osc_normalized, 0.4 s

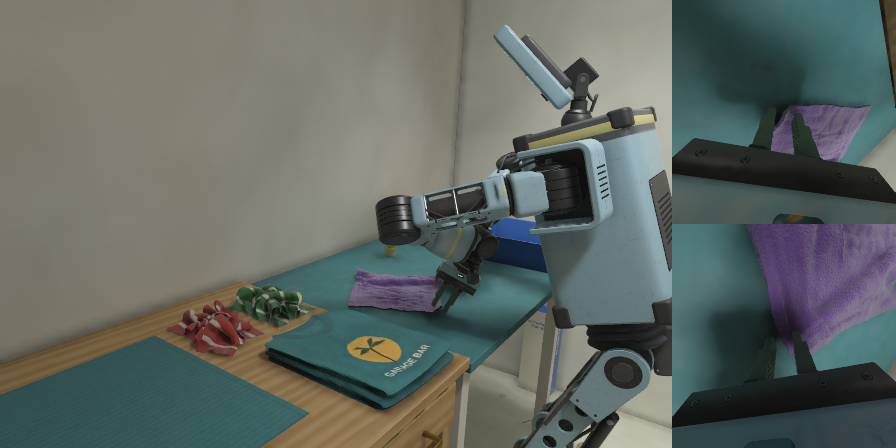R 429 -61 830, 39 17 -90, 81 39 43, 24. L 333 142 831, 39 19 -90, 81 40 43, 24. Base. Camera -267 1374 1381, 60 -76 -24, -78 -62 2

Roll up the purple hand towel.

[-0.089, -0.026, 0.221, -0.055, 0.134, -0.054, 0.49, -0.067, -0.029, 0.220, -0.055, 0.126, -0.055, 0.50, 0.000, 0.000, 0.000]
